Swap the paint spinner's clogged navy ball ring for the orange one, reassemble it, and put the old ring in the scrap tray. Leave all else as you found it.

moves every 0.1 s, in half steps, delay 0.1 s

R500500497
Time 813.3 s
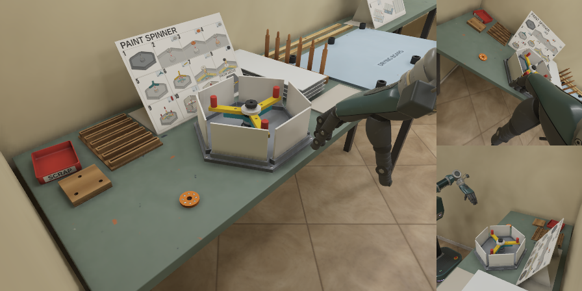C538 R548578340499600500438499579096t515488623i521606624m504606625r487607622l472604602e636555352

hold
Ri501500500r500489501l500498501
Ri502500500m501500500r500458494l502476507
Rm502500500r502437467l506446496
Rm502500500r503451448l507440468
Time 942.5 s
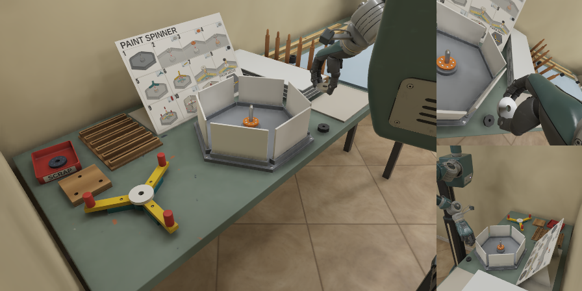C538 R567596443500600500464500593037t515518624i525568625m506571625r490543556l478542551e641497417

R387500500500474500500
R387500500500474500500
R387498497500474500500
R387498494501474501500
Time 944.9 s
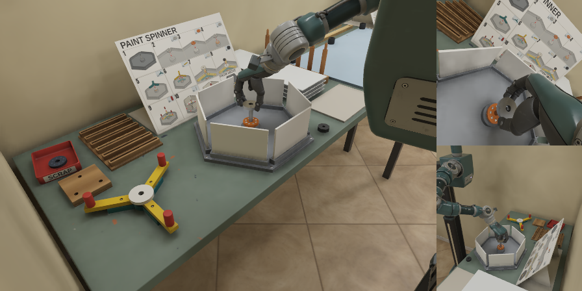C538 R518610442500600501431500572037t515518624i524568625m506571625r490543556l478542551e610528438

R500508497
hold
R500498497
hold
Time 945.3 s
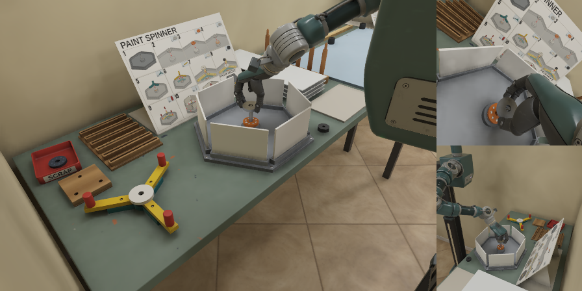C538 R518611442500600501431500572037t515518624i524568626m506571625r490543556l478542551e609528438

hold
hold
hold
hold
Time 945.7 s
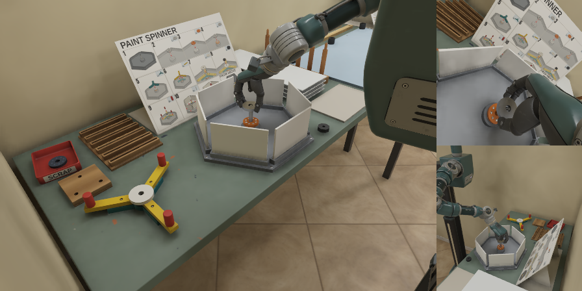C538 R517610442500600501431500572037t515517624i524568626m506571625r490543556l478542551e609528438

hold
R503500497
R504500499
R504500502
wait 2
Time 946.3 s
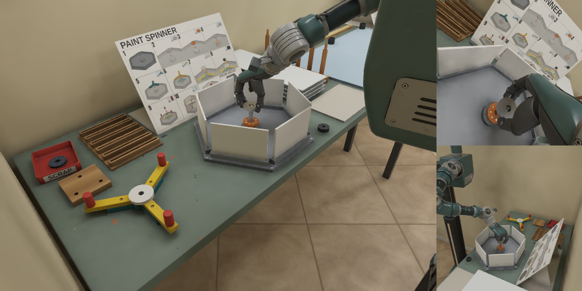C538 R518611442500600500431500572037t515518624i524568626m506571626r490543556l478542551e610528438

R500498497500500500500
hold
R499498496t501523495m500487495
hold
R500498494
hold
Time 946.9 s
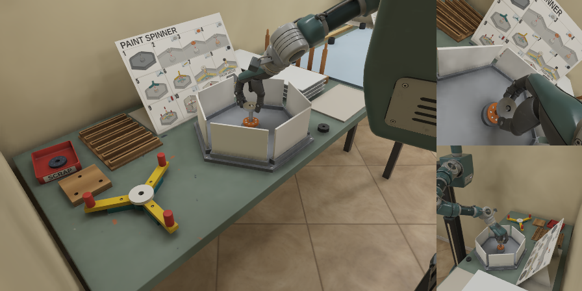C538 R518611442500600500431500572037t515517624i524568626m506571625r490543556l478542551e609528438

R503500497
hold
R501502499
R500502497
R500504497
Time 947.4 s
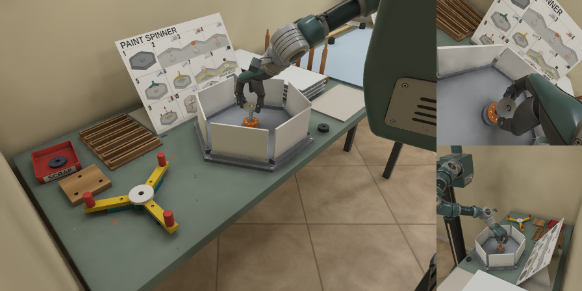C538 R518611442500600500431500572037t515517624i524568626m506571625r490543556l478542551e610528438

R500504497
hold
hold
R500500497
R500514497
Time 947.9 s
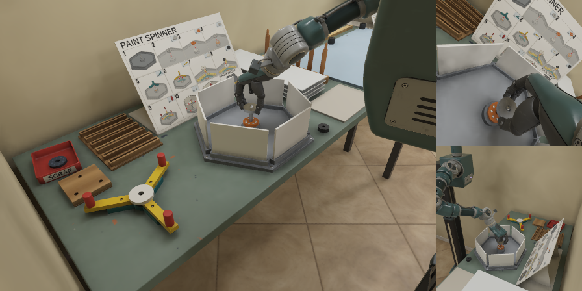C538 R518612442500600500431500572037t515517624i524568626m506571625r490543556l478542551e609528438

R499530496
R499538496
R500534497
R503524497
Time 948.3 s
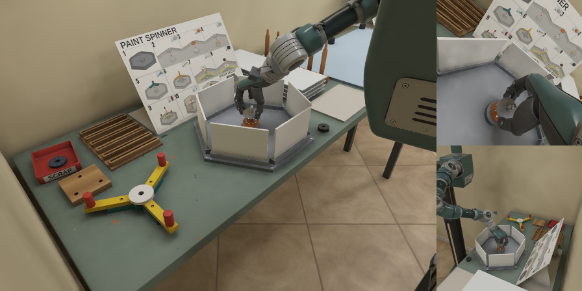C538 R518618442500600500431500572037t515517624i524568626m506571625r490543556l478542551e608531438

R502516496
R500508497
hold
hold
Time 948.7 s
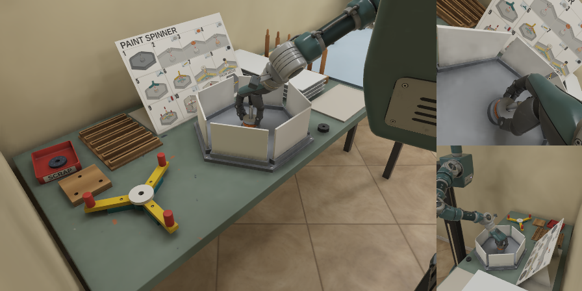C538 R518622442500600500431500572037t515517624i524568626m506571625r490543556l478542551e607533438

hold
Rt501484499i500506500m501506500l501499503
Rt502483500i500505500
Rt504483499i499505499m501506499l501500503
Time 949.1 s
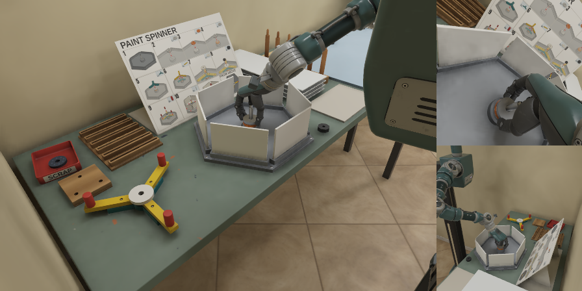C538 R518622442500600500431500572045t516512624i524570625m507573625r490543556l479541553e607533438

Rt500493500i499507500m499507500l501500504
Rt498501500i499507500m498504500
Rt497505500i498505500m498501500l501500504
Rt499506500i498501500m498499500l501500504
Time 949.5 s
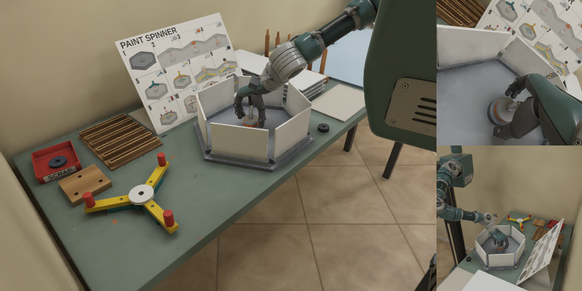C538 R518622442500600500431500572063t516502624i523579625m506580625r490543556l479541557e607533438

Rl501500504
Rl501500504
hold
Rl501499503
hold
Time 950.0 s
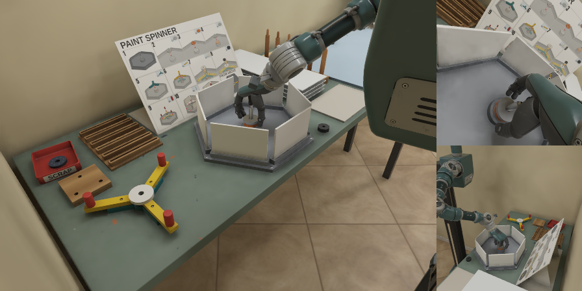C538 R518622442500600500431500572058t515506624i521579625m504579625r490543556l479540563e607533438

R500496497l502499503
R500478497l502499503
R500452497500498500500l502499503
R501422499500492500500l502499503
R500404494500488500500l502499503
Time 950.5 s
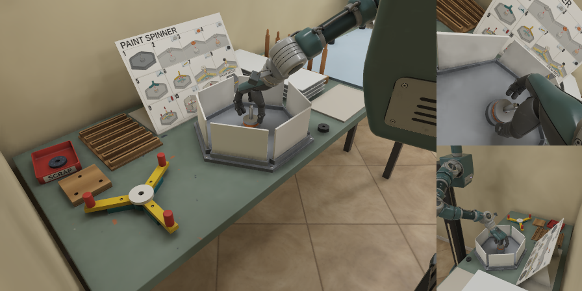C538 R518617442500600500430500572058t515506624i521579625m504579625r490543556l480539566e608531438

R484402483500484500500l502499504
R463416464500482500500
R439448445500484500500l502499504
R424480431500484500500l502500504e434530518
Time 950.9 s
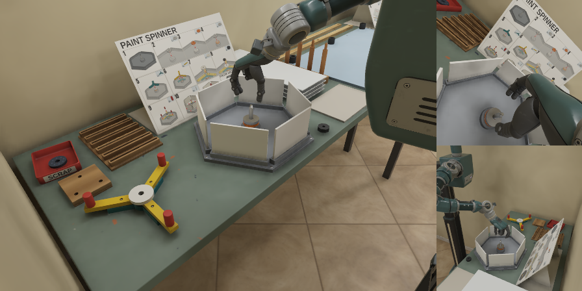C538 R515599439500600500423500564058t515506624i521579625m504579625r490543556l481537569e611525438

R417496424500486500500l502500504e417538518
R417498424500486500500l502500504
R419500423500486500500l502500504
R419500423500486500500l502500504
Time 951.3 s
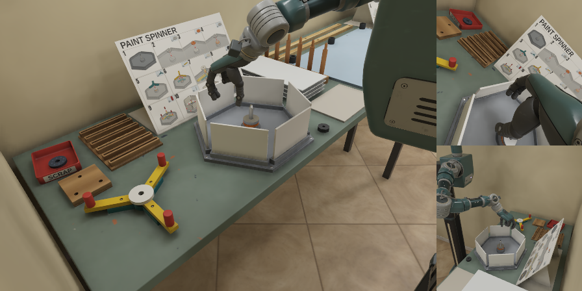C538 R498596425500600500417500556058t515506624i521579625m504579625r490543556l481536574e595532441

R419498423500486500500l502500504
R419498423501486501500l502500504e403528490
R419498423501486501500l502500504
R419498423500484500500l502501504
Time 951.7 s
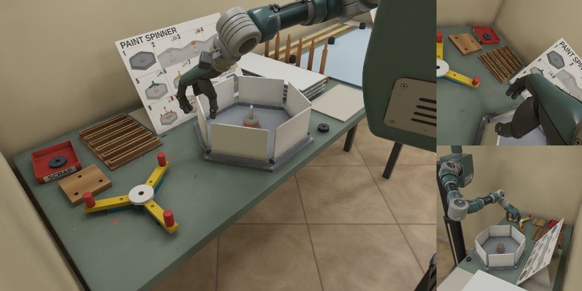C538 R481596410501600500412500547058t515506624i521579625m504579625r490543556l482536580e574540440

R419500423500484500500l501501504
R417498424499486501500l501501504e408516466
R419500423499486501500l501501504e409510462
R423508427501486501500l500501504e416512458
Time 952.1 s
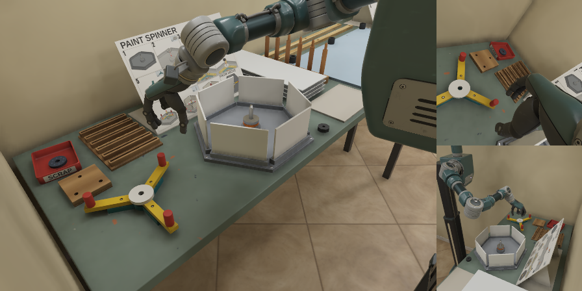C538 R464596394501600500407501537058t515506624i521579625m504579625r490543556l484537586e554545434

R438534440501490501500l500502504e437520460
R459560459499494501500
R481576480499496501500
R496576493
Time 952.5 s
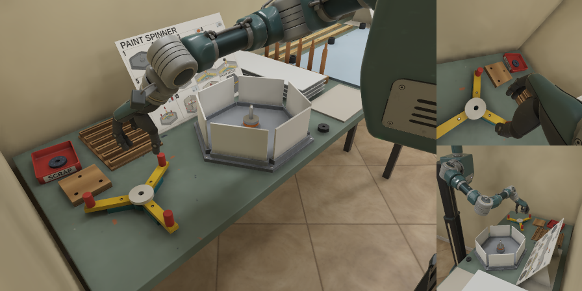C538 R451603382501600500405501530058t515506624i521579625m504579625r490543556l483537591e540549426

R503566497
R503550497
R500526497
hold
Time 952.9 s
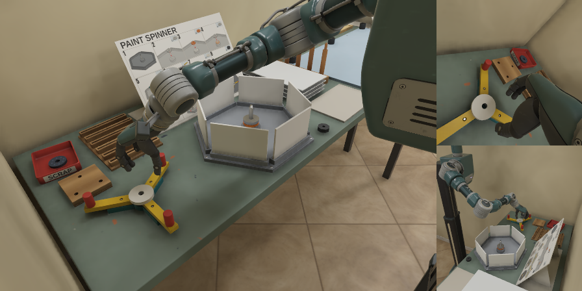C538 R450616382500600500404500529058t515506624i521579625m504579625r490543556l483538591e541555422

R500500497
hold
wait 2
R501516499
R501532499500498500500
